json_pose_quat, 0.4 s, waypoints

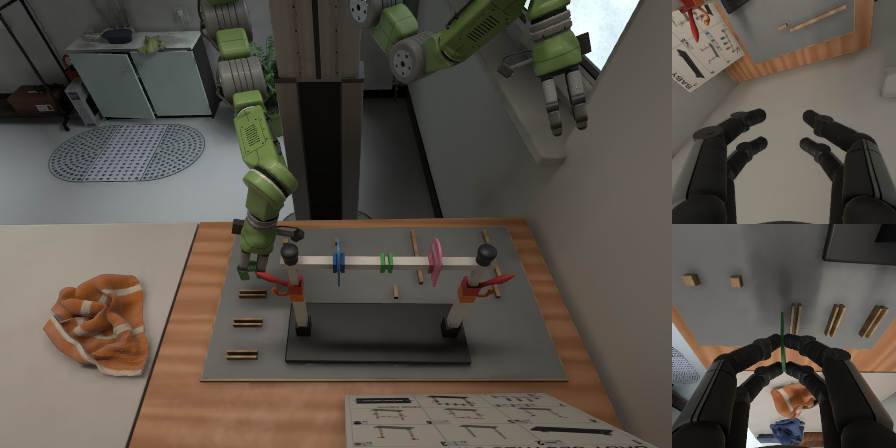R 532 -129 117, 2 -31 -95, 100 7 0, 0, tips 18 -8 145, 18 6 145, -18 7 145, -18 -7 145. L 421 482 407, 44 37 -82, -87 41 -29, 40, tips 18 28 146, 18 -28 146, -18 -27 146, -18 28 146. Base. Camera 999 80 786, -66 -2 -75, -2 100 -2
{"right": {"position": [0.532, -0.129, 0.117], "rotation": [0.116, 0.672, 0.724, -0.109], "gripper": 0.000, "thumb": [0.018, -0.008, 0.145], "index": [0.018, 0.006, 0.145], "middle": [-0.018, 0.007, 0.145], "ring": [-0.018, -0.007, 0.145]}, "left": {"position": [0.421, 0.482, 0.407], "rotation": [0.302, -0.544, 0.782, 0.027], "gripper": 0.040, "thumb": [0.018, 0.028, 0.146], "index": [0.018, -0.028, 0.146], "middle": [-0.018, -0.027, 0.146], "ring": [-0.018, 0.028, 0.146]}, "base": [0.000, 0.000, 0.000]}

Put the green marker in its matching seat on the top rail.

{"right": {"position": [0.553, -0.077, 0.255], "rotation": [0.136, 0.514, 0.843, -0.083], "thumb": [0.018, 0.006, 0.138], "index": [0.018, -0.014, 0.134], "middle": [-0.018, -0.014, 0.134], "ring": [-0.018, 0.014, 0.134]}}
